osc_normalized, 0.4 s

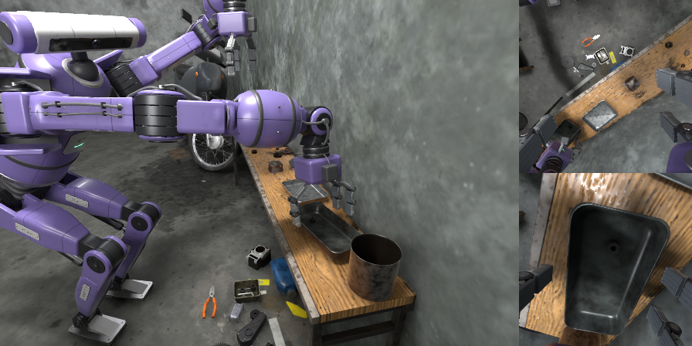R 853 -66 38, 12 -17 -98, 80 60 -1, 128. L 580 197 368, 0 0 -100, 0 100 0, 128. Camera 849 -687 459, -22 88 -43, 97 22 -4

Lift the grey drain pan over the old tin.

[0.002, -0.001, -0.068, 0.000, 0.002, -0.002, -0.37, 0.000, 0.000, 0.000, 0.000, 0.000, 0.000, -1.00]
